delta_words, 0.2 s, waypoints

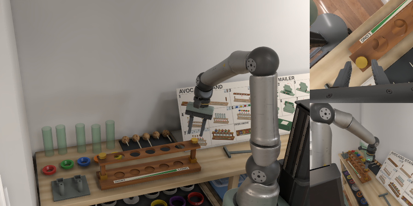R 199 809 1341, -12 97 -19, -96 -6 28, 40. Base. Camera 985, 1 45 89, 100 -3 0

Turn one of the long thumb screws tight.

R down 1 tipaway 2 ccw 1 tipright 1 B500500500
